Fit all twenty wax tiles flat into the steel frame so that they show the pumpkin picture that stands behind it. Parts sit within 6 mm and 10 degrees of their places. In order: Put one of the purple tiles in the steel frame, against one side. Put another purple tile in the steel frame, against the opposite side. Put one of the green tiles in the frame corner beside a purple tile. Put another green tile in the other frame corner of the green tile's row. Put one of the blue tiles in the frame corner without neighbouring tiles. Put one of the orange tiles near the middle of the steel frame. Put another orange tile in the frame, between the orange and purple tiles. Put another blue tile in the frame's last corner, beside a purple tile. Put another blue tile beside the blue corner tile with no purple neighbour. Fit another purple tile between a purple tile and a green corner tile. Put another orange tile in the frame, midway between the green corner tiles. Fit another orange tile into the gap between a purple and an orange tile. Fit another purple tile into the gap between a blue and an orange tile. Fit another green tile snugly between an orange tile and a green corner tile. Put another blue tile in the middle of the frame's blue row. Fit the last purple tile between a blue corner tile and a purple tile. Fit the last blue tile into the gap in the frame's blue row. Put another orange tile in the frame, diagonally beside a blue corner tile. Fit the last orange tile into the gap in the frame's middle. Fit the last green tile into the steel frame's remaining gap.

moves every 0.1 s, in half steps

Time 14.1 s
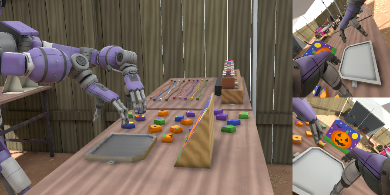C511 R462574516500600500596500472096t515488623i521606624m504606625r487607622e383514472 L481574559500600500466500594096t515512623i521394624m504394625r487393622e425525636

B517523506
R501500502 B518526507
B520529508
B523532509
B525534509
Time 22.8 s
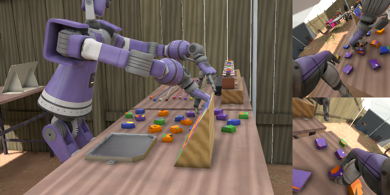C511 R560598603500600500599500489018t515523625i515568626m506544573r490540564e489528549 L572574647500600500450500587072t515512623i515394624m506457575r490460566e504525713

Rt501514497i502487497m500500497r500500497
R500498500i501487497m500500497r500500497 L502500500t500497501i500502501
R500482500m500500497r500500497 L508500500t500492502i500508502
R499460498m500500497r500500497e505474489 L515502500t500489501i500512501
R490438489e501460473 L523504500500498498500t500488500i500511500
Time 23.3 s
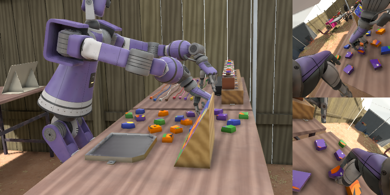C511 R560595603500600500599500489017t515524624i515568625m506544568r490540560e489526548 L574574647500600500450500587060t515505625i515403626m506457575r490460566e504525712

R475428477m500500497r500501497e492456457 L529504499t500490500i500507499
R450440452e475464430 L536504497501496496500t500489500i500508500
R425464429m500500497e455474408 L542506496503496497500t500498500i500502500
R410486415r500501499e439484400 L550508496503496497500t500495500i500506500m500500498r500500498
R409494413e430490404 L557506496503496497500i500503500m500500499r500500499
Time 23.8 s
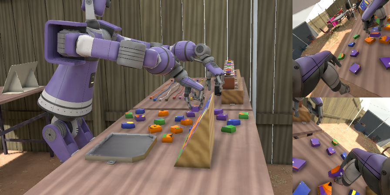C511 R546582589501600500599499489017t515524624i515568625m506544564r490541557e481517529 L584575647502600501448500585043t515493625i516414626m506457574r490460566e509526705

R408500415t500513497m500501499r500501499e422492410 L559512496503494495500i500504500m500500501
R408502415e414492416 L561512495503494495500t500497500i500503500m500500501r500500501
R408502415e404490422 L564512494504494493500t499500500i500501500
R408502415e394490430 L563516489504494491500t500495500i500505500m500500499r500500499
R405502412e382488435 L558522484507492489500t500501500i499500500m500499500r500500501
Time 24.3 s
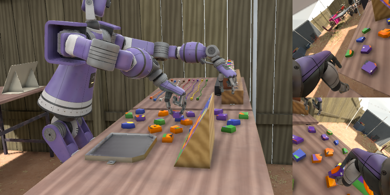C511 R525582569500600500599500489017t515524624i515568625m506545563r490542556e458515507 L599578646505600504444500583037t515489625i516418626m506457574r490460566e516525688

R408502415e376486444 L543526476507490487500t501496500i500504500m500500499r500500499
R406504414e365486453 L514534470509490488500t500500499i500499500m500500501r500500501
R408500415498498500500e358482468 L482532466509492488500t500499500
R406500414 L456530470507494489500t500501500
R406500414 L445524474504498491500
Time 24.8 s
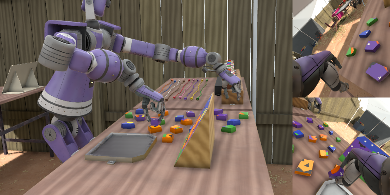C511 R499582544501600500599499490017t514524624i515568625m506545563r490542556e422511496 L602586639515598512438500578034t515487624i515420626m506456575r490460566e516528686

R406502414 L444518477504498493500
R409500413 L447516480
R409500413 L453514484502500499500
R410500415e376474551 L459512490502500499500
R415504421e400472551 L466510489
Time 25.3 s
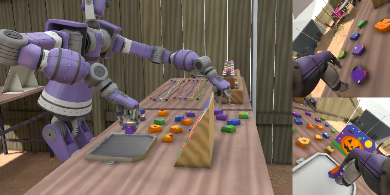C511 R475582522501600500599499490017t514524624i515568625m506545563r490542556e385505503 L589590634519597515437500578035t515487624i515419626m506456575r490460566e512531696

R420508424e427464545 L467512492500500498500
R435514438e457464530 L473508491500500498500
R449524450e479474517 L477512494
R469528469500498502500e495490505 L486506497
R485528486e505502497 L490508498
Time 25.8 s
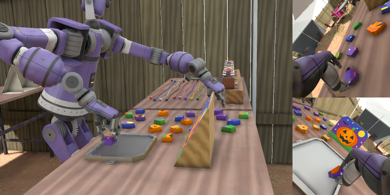C511 R460587507500600500600500490017t514524624i515568625m506545563r490542556e373498510 L582592632520597516437500578035t515487624i515419626m506456575r490460566e510533699

R495518497 L494506499500500498500
hold
R500500500
hold
hold
hold
